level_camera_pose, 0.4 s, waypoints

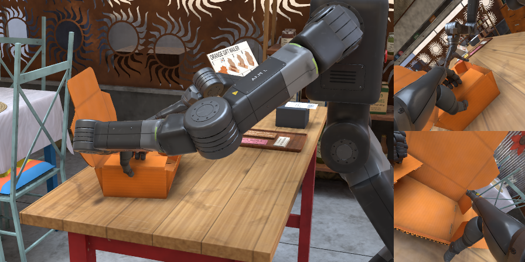R -90 504 1530, -10 100 -2, -97 -9 23, 96, tips 16 -25 115, 27 144 97, 4 153 102, -18 145 98, -38 123 85. L -156 485 1306, 16 89 43, -34 46 -82, 45, tips 15 -17 124, 21 -77 125, 4 -76 125, -13 -77 122, -28 -79 109. Base. Camera 574, 0 29 96, 100 0 0
R477626633490600498403491523096t500500500i500500500m500500500r500500500l500500500 L461621577516589543466546418045t500500500i500500500m500500500r500500500l500500500 B500500500

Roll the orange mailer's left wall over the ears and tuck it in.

R477627631494600498404495528096t499502501 L461622576515589543466545418042t500500501m499505500
